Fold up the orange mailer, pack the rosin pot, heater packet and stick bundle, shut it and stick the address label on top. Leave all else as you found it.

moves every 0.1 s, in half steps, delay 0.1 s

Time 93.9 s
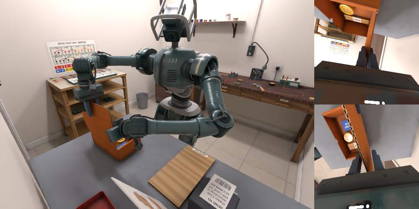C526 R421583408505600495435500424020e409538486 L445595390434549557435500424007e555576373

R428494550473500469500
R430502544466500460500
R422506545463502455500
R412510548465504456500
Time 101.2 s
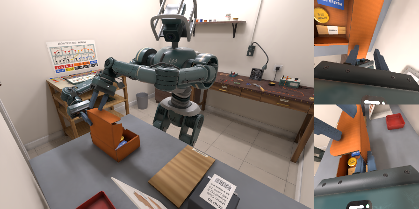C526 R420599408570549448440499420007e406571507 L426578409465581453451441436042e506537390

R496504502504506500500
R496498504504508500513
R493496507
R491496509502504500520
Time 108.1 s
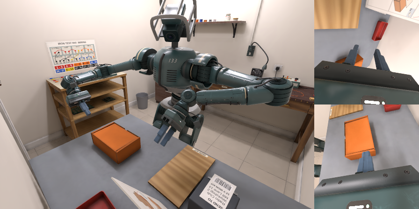C526 R408596426558564450435500424000e402564523 L506596365443567452455426450044e611547385

L641506448495502506500e631510652
L649508465495502506500
L650510475495502506500
L633510481496502504500e545442618
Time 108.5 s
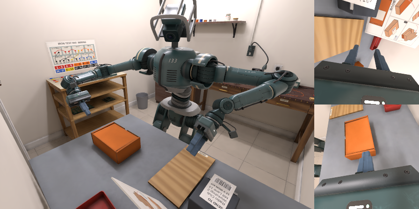C526 R408596426558564450435500424000e402564523 L536599357439563452458423452044e634545417

L591506482
L562508485
L550512486498500500500e495454509
L554512484e503486523
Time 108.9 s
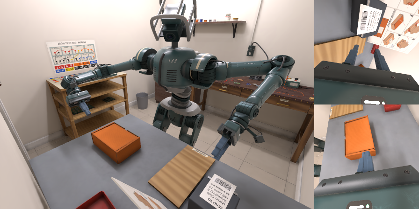C526 R408597426558564450435500424000e402564523 L552601354438562452458422454044e636532426

L557518480e511524529
L559530477e516556536
L542528483500500500500e509554523
L519514492
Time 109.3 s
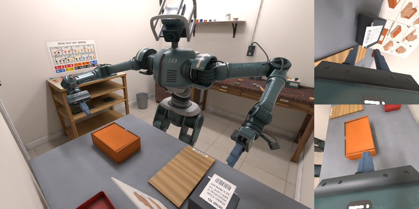C526 R408596426558564450435500424000e402564523 L562605350437561452459421454044e638541432

hold
hold
hold
hold
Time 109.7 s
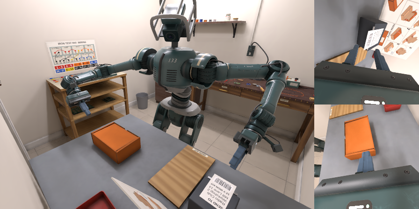C526 R408596426558564450435500424000e402564523 L563606350437561452459421454044e638541432

hold
R500498500
hold
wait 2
L487514490
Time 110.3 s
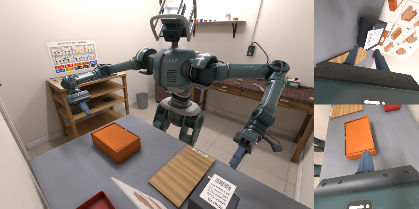C526 R408596426558564450435500424000e402563523 L563606350437561452459421454044e638541432

L474526479500502500500
L465530472
L467524470500502500500
L469516472
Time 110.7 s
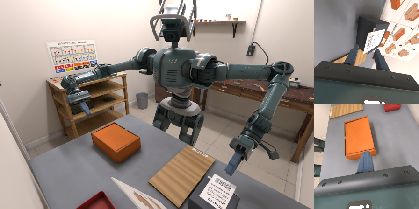C526 R408596426558564450435500424000e402563523 L556611344437561453458421455044e635541420

L475510475
L484504484
hold
hold
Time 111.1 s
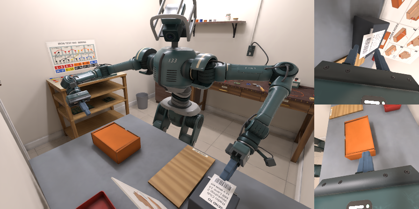C526 R408596426558564450435500424000e402563523 L553612341437561453458421455044e633540414

L502500500498500500460
L500500500500500500460
L500500500500500500460
hold
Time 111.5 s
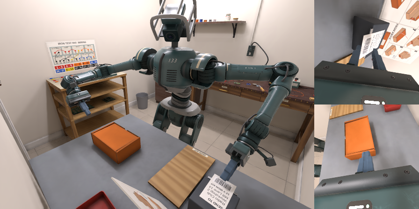C526 R408596426558564450435500424000e402563523 L553612341437561453458422454023e633540414

hold
hold
hold
R500500498
